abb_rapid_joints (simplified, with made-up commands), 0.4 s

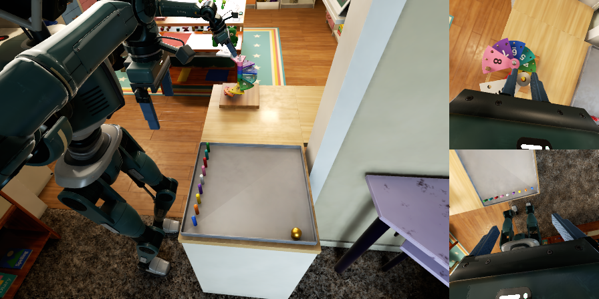R joints 129 38 -93 114 -53 97 -103, 332 -120 469, 0 0 -100, 0 -100 0, 110. L joints 90 95 -93 99 -97 58 14, 445 555 272, 49 7 -87, 14 -99 0, 27. Torso joints 455. Base. Camera 531 -546 801, -10 67 -74, 99 10 -4
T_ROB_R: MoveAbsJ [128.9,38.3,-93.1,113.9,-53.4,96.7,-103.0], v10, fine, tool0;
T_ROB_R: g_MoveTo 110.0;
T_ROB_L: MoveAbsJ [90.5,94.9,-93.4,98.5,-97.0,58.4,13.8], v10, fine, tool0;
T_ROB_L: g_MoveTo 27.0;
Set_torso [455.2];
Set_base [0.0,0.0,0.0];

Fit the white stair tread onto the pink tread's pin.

T_ROB_L: MoveAbsJ [90.8,95.5,-92.0,93.6,-92.1,59.5,4.3], v80, fine, tool0;
T_ROB_L: g_MoveTo 1.2;
Set_base [0.0,-0.1,0.0];
